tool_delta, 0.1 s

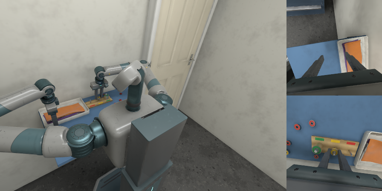R -273 767 995, -11 99 13, -78 0 -63, 31. L -463 709 654, -11 98 13, -62 -17 76, 90. Base. Camera 1620, 8 57 82, 99 -14 0

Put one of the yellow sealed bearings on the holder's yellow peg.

R500500510500500500494 L500500500 B500500500
